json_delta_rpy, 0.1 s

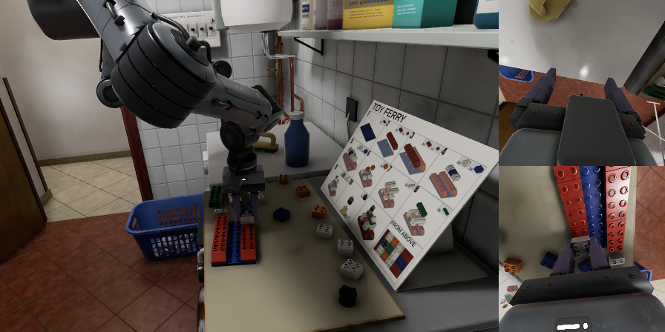R 284 -225 57, 0 0 -100, -99 16 0, 30. L 293 260 137, 0 0 -100, 0 -100 0, 94. Base. Camera 205 -878 474, 13 91 -40, 98 -17 -7

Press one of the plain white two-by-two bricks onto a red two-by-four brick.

{"right": {"grip": 0.00}}
